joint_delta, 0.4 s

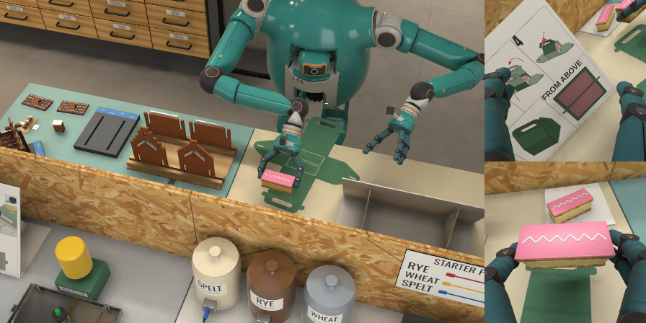R joints 88 33 -76 102 -154 90 6, 590 -23 958, 80 -9 -59, -12 -99 -1, 100, tips 0 -60 146, 12 57 146, -12 57 146. L joints 12 78 4 132 56 -40 85, 495 284 1049, 82 -38 -42, -56 -64 -52, 126, tips 0 75 145, 12 -74 147, -12 -74 147. Torso joints 467. Base. Camera 1787 209 2454, -63 -18 -76, -25 97 -3

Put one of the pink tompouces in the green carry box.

R605435356586587591724484t500502500i500497500m500496500 B500500500
